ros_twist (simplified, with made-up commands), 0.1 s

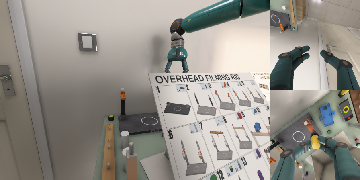R 372 -574 234, -2 -2 -100, -89 -45 3, 14, tips 0 -16 144, 12 15 146, -12 14 146. L 576 -2 532, 38 -18 -91, 42 91 0, 28, tips 0 23 145, 12 -22 147, -12 -22 147. Base. Head -46 11. Camera 170 -67 268, 69 -71 -18, -72 -70 0

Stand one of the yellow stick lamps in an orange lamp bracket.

right_twist: {linear: {x: 0.000, y: 0.000, z: -0.017}, angular: {x: 0.00, y: 0.00, z: 0.00}}
right_gripper: {position: 0.000}
right_thumb: {thumb_x: 0.000, thumb_y: 0.000, thumb_z: 0.000}
right_index: {index_x: 0.000, index_y: 0.000, index_z: 0.000}
right_middle: {middle_x: 0.000, middle_y: 0.000, middle_z: 0.000}
left_twist: {linear: {x: 0.000, y: 0.000, z: 0.000}, angular: {x: 0.00, y: 0.00, z: 0.00}}
left_gripper: {position: 0.028}
left_thumb: {thumb_x: 0.000, thumb_y: 0.000, thumb_z: 0.000}
left_index: {index_x: 0.000, index_y: 0.000, index_z: 0.000}
left_middle: {middle_x: 0.000, middle_y: 0.000, middle_z: 0.000}
cmd_vel: {linear: {x: 0.000, y: 0.000}, angular: {z: 0.00}}
head: {pan: 0.00, tilt: 0.00}
